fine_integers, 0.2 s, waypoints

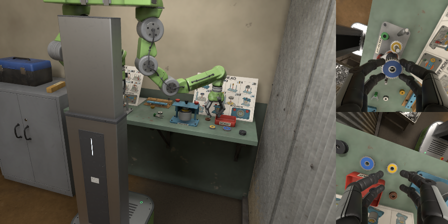R 318 -534 91, 0 0 -100, -34 94 0, 35, tips 18 -26 147, 18 25 147, -18 25 146, -18 -26 147. L 362 112 141, 0 1 -100, 95 30 1, 30, tips 19 24 146, 18 -22 146, -18 -23 146, -18 24 146. Base. Camera -1030 -613 626, 89 25 -37, 28 -96 4
31839,-53404,9109,5412,-30936,-3,3525,1808,-2576,14691,1842,2548,14690,-1842,2539,14619,-1842,-2566,14685,36174,11234,14091,-18554,-25341,-108,2993,1869,2380,14576,1842,-2213,14559,-1842,-2270,14566,-1842,2366,14581,0,0,0

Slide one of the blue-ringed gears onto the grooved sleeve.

31785,-53339,9140,5541,-30912,10,3435,1803,-2576,14695,1842,2542,14695,-1842,2546,14614,-1842,-2568,14690,36086,11243,13271,-18400,-25457,-4,1558,1779,1174,14178,1942,-315,13860,-1742,-459,13958,-1742,273,13786,-4,13,0
